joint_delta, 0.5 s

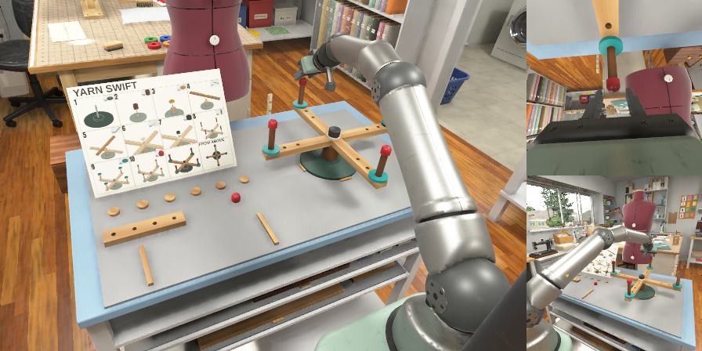R joints 14 56 -5 47 29 33 -33, 874 -191 219, 74 0 -67, 0 100 0, 42. Torso joints 507. Base. Camera -119 446 714, 70 -36 -62, -42 -91 5

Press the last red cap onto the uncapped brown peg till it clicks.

R358362383710481464639500
